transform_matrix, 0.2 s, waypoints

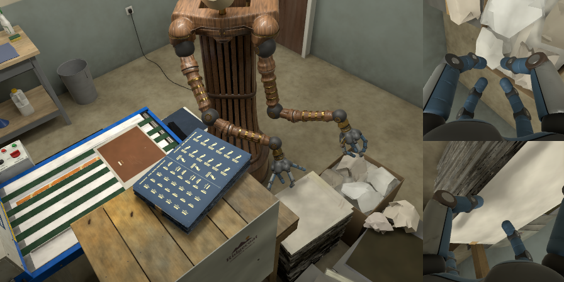R 587 399 610, 35 29 -89, 68 57 45, 56, tips 0 -38 179, 146 0 158, 0 38 179, -146 0 157. L 386 829 687, 26 50 -82, 36 -84 -40, 42, tips 0 31 179, 30 0 179, 0 -30 179, -32 0 179. Camera 1834 262 2322, -67 -16 -73, -13 99 -10
right matrix: -0.645 0.682 0.346 0.587 0.764 0.575 0.292 0.399 0.000 0.452 -0.892 0.610; gripper: 0.056; thumb: 0.000 -0.038 0.179; index: 0.146 0.000 0.158; middle: 0.000 0.038 0.179; ring: -0.146 0.000 0.157
left matrix: 0.895 0.359 0.264 0.386 0.191 -0.844 0.501 0.829 0.403 -0.397 -0.824 0.687; gripper: 0.042; thumb: 0.000 0.031 0.179; index: 0.030 0.000 0.179; middle: 0.000 -0.030 0.179; ring: -0.032 0.000 0.179

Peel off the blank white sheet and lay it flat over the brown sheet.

right matrix: -0.645 0.681 0.347 0.587 0.764 0.574 0.293 0.399 0.000 0.455 -0.891 0.577; thumb: 0.000 -0.039 0.179; ring: -0.146 0.000 0.158
left matrix: 0.895 0.359 0.264 0.386 0.191 -0.844 0.500 0.829 0.403 -0.397 -0.825 0.687; ring: -0.031 0.000 0.179
